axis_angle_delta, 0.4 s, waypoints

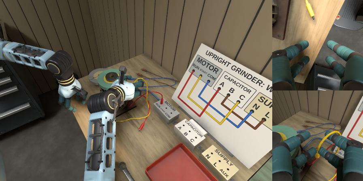R 557 61 991, 82 38 -42, 43 -90 3, 27, tips 19 -21 131, 19 22 131, -19 8 127, -19 -9 127. L 353 218 886, -1 2 -100, -97 -24 1, 34, tips 19 25 131, 19 -25 131, -19 -25 131, -19 25 131. Base. Camera 247 -320 1453, 45 53 -72, 75 -66 -2

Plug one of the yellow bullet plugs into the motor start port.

right position: 4.8 -5.9 -1.6; rotation: 0.00 0.01 -1.00 11.4; gripper: 2.7; thumb: 0.0 -0.1 0.1; index: 0.0 0.0 0.0; middle: 0.0 -1.4 -0.8; ring: 0.0 1.4 -0.8
left position: 2.4 -4.1 1.3; rotation: 0.02 0.00 1.00 12.5; gripper: 3.5; thumb: 0.0 0.0 0.0; index: 0.0 0.0 0.0; middle: 0.0 0.0 0.0; ring: 0.0 -0.1 -0.1
base: 0.0 0.0 0.0
